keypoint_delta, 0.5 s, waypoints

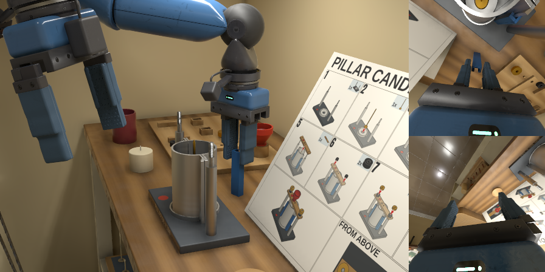R -125 172 523, 24 97 -6, 37 -3 93, 94. L 60 326 867, 0 100 -1, -69 0 73, 29. Base. Camera 1254, 0 32 95, 100 0 0

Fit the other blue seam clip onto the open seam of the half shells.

R500500500 L495499495 B500500500
